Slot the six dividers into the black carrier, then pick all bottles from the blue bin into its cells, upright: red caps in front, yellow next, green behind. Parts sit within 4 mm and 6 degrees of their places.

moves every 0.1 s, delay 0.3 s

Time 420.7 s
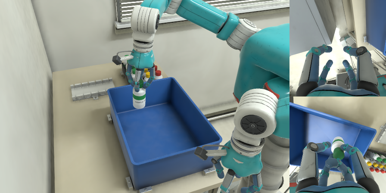C537 R490612414491600500521502598001t500469623i519500627m500483579r482500626e520561482 L547626328501600501428501570043t500528623i528500623m500472623r472500623e611558299

R498499562500506498500
R498500562500506498500
R497500562500506497500
R497502559500506497500
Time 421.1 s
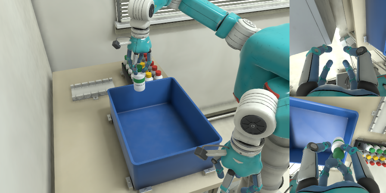C537 R489613441494600500531502595001t500469623i519500627m500483579r482500626e527564504 L547626328501600501428501570043t500528623i528500623m500472623r472500623e611558299

R498504554500506498500
R499507545500505499500
R499509535500504499500
R499510522
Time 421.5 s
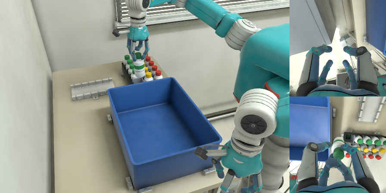C537 R488614468498600500540501592001t500469623i519500627m500483579r482500626e538568521 L547626328501600501428501570043t500528623i528500623m500472623r472500623e611558299

R500509512
R500506505
R501503502
R501501501
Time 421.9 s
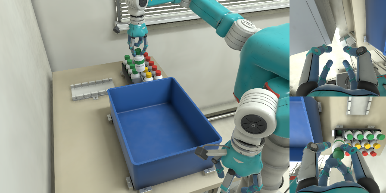C537 R488618483500600500545500589001t500469623i519500627m500483579r482500626e545570528 L547625328501600500428501570043t500528623i528500623m500472623r472500623e611558299

hold
hold
hold
R499504498
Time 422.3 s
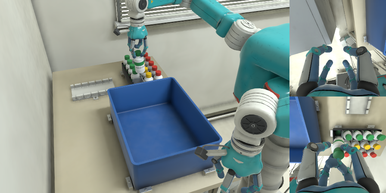C537 R487621485500600500545500589001t500469623i519500627m500483579r482500626e546570528 L547625328501600500428501570043t500528623i528500623m500472623r472500623e611558299

R497510496
R495514496
R495514496500501500500
R497513497
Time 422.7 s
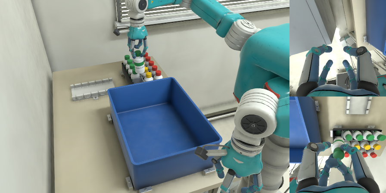C537 R487621484500600500545500589001t500469623i519500627m500483579r482500626e545570528 L547625328501600500428501570043t500528623i528500623m500472623r472500623e611558299

R499512499500500500500
R501511500
R501510500
R501509500
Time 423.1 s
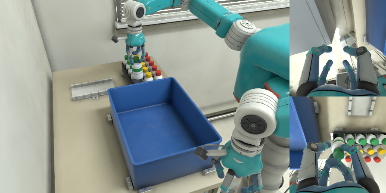C537 R485628482500600500545500589001t500469623i519500627m500483579r482500626e543571526 L547626328501600500428501570043t500528623i528500623m500472623r472500623e611558299

R501507500
R501503500
hold
hold
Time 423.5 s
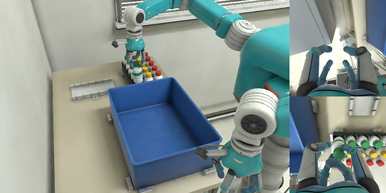C537 R485633482500600500545500589001t500469623i519500627m500483579r482500626e542572526 L547626328501600500428501570043t500528623i528500623m500472623r472500623e611558299

R501501500
R500503501
hold
hold
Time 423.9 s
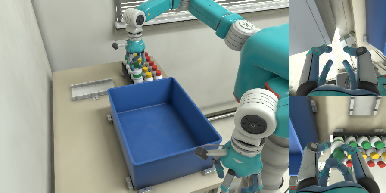C537 R485635482500600500545500589001t500469623i519500627m500483579r482500626e542572526 L547626328501600500428501570043t500528623i528500623m500472623r472500623e611558299

hold
R503508501498500503500
R506518503496500506500
R507524505495500508500
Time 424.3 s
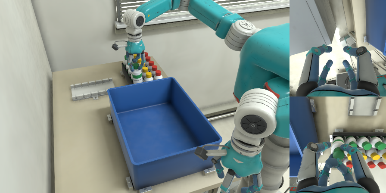C537 R485636482500600500545500589001t500469623i519500627m500483579r482500626e542572526 L547626328501600500428501570043t500528623i528500623m500472623r472500623e611558299

R507525504494500508500
R505523503496500505500
R502517501498500503500
R501509500
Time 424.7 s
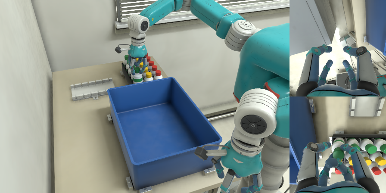C537 R486643483493600496545507589001t500469623i519500627m500483579r482500626e546573529 L547625328501600500428501570043t500528623i528500623m500472623r472500623e611558299

R501502500
R501500501
hold
Ri505500500r494500500
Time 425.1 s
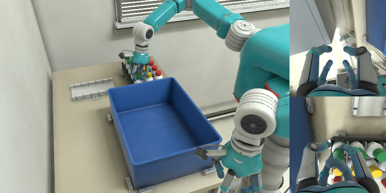C537 R487651484487599492544513589001t500469623i519500627m500483579r482500626e548573531 L547626328501600500428501570043t500528623i528500623m500472623r472500623e611558299

Ri506500500r495500500
Ri506500500
Rr495500500
Ri501500499r497500499
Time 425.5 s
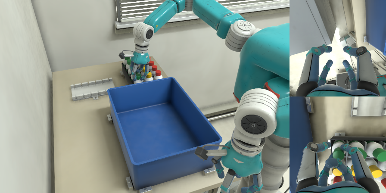C537 R487651484487599492544513589001t500469623i519500627m500483579r482500626e548573531 L547626328501600500428501570043t500528623i528500623m500472623r472500623e611558299

Ri502500499r497500499
Ri502500499r498500499
Ri502500499r499500499
Ri501500499r500500499
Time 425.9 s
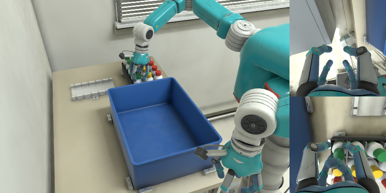C537 R487651484487599492544513589001t500468623i524500626m500483579r476500625e548574531 L547625328501600500428501570043t500528623i528500623m500472623r472500623e611558299

Ri500500499r500500499
Ri499500498r500500499
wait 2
R501488500t500501500i506500500m500509519r494500500
R501475500t500492500i514500500m500546542r485500500
R501460501t500484500i522500500m500561541r478500500
R501449500t500481500i522500500m500553526r477500500
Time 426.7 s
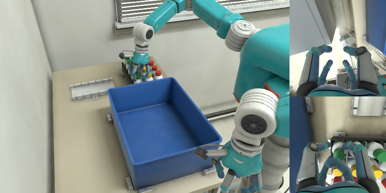C537 R487651484487599492544513589001t500468623i525500623m500483580r475500623e548574531 L547626328501600500428501570043t500528623i528500623m500472623r472500623e611558299

R503444498t500486500m500541508
R506445493501500499500i509500499m500521501
R515455480502500498500
R525468467502500497500
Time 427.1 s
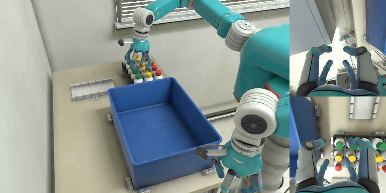C537 R487633484487599491544513589069t500453623i546500624m500536623r454500624e551572532 L547625328501600500428501570043t500528623i528500623m500472623r472500623e611558299

R531481459502500496500
R534489456503500496500
R535493454503500496500
R535494454503500496500e477491477
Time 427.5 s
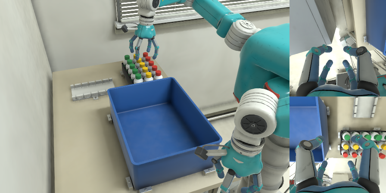C537 R495616473490599494545510589089t500448623i551500623m500551623r448500623e549570531 L547626328501600500428501570043t500528623i528500623m500472623r472500623e611558299

R533494457502500496500e477490473
R531494461502500496500
R524496471
R515497481501500498500
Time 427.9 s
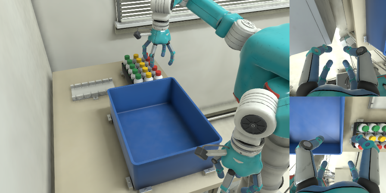C537 R510613453496600498545503589089t500448623i552500623m500551623r448500623e540568523 L547626328501600500428501570043t500528623i528500623m500472623r472500623e611558299

R508498491
hold
hold
hold
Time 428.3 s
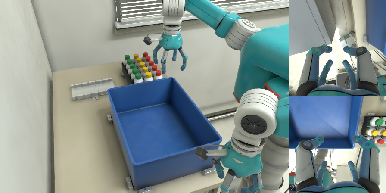C537 R518612442500600501545500589089t500448623i552500623m500551623r448500623e533565513 L547626328501600500428501570043t500528623i528500623m500472623r472500623e611558299

hold
hold
hold
hold
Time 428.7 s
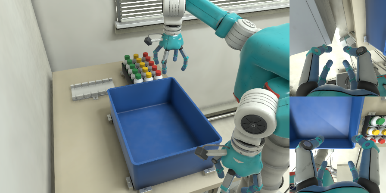C537 R519612442500600500545500589089t500448623i552500623m500551623r448500623e532565512 L547625328501600500428501570043t500528623i528500623m500472623r472500623e611558299

hold
hold
hold
hold
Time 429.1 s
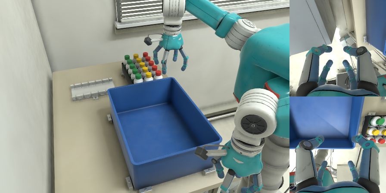C537 R519612442500600500545500589089t500448623i552500623m500551623r448500623e532565512 L547626328501600500428501570043t500528623i528500623m500472623r472500623e611558299

R501498500
hold
hold
hold
hold
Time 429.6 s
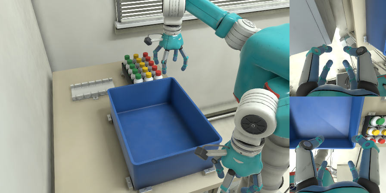C537 R519612442500600500545500589089t500448623i552500623m500551623r448500623e532565512 L547626328501600500428501570043t500528623i528500623m500472623r472500623e611558299

hold
hold
hold
hold
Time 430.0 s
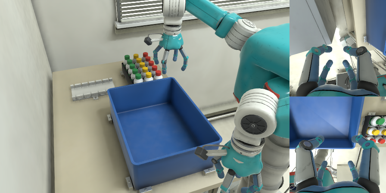C537 R519612442500600500545500589089t500448623i552500623m500551623r448500623e532565512 L547626328501600500428501570043t500528623i528500623m500472623r472500623e611558299

done
